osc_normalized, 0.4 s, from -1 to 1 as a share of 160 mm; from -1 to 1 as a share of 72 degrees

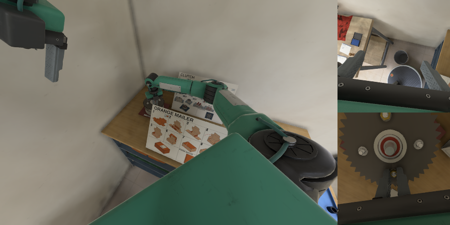R 700 -255 112, 0 -1 -100, -8 -100 1, 12. L 380 99 618, 10 59 -80, 64 -66 -40, 110. Base. Head -30 49. Camera 125 -40 714, 57 -33 -75, -50 -87 0

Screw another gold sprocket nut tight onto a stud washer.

[0.002, 0.003, -0.001, 0.002, -0.007, -0.696, 0.85, 0.000, 0.000, 0.000, 0.000, 0.000, 0.000, -1.00, 0.000, 0.000, 0.000, 0.000, 0.000]
